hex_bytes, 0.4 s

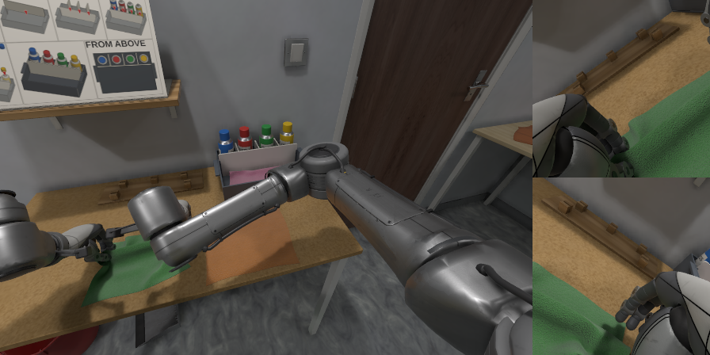R -240 487 363, -3 100 -1, -24 0 97, 67, tips 12 10 134, 25 93 136, 7 92 135, -12 93 131. L -419 515 314, 4 100 3, 24 2 -97, 0, tips 19 -50 131, 25 -63 135, 8 -58 135, -11 -55 132. Base. Head -15 38. Camera 546, 0 62 79, 100 0 0

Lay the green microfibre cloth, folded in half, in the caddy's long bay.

7FC80883F800800800567800800800800800800800800800800800800800800800800800800FFF7FF7F47F880080080080080080080080C800800800800800800
